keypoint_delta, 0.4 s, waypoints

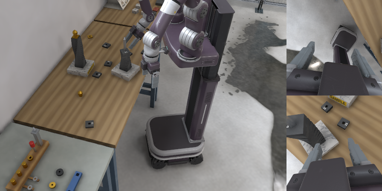R -81 1068 1555, -59 73 -33, -49 0 87, 66. L 49 902 1021, -1 100 0, -43 0 90, 94. Base. Camera 1224, 1 71 71, 100 -2 0

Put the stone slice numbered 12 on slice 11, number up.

R484604617547503480510503451 L500500501501499501501499501 B500500500
